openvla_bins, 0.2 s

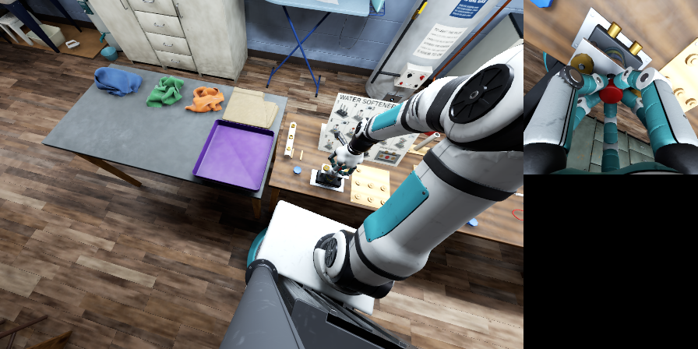R 340 -30 799, -2 43 90, 85 48 -21, 22, tips 0 -19 145, 18 -6 145, 11 16 146, -12 15 145, -18 -6 146. Base. Camera 1674, 0 -40 -92

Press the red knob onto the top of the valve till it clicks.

128 129 130 128 128 128 12 128 128 128 128 128 128 128 128 128 128 128 128 128 128 128 128 128 128
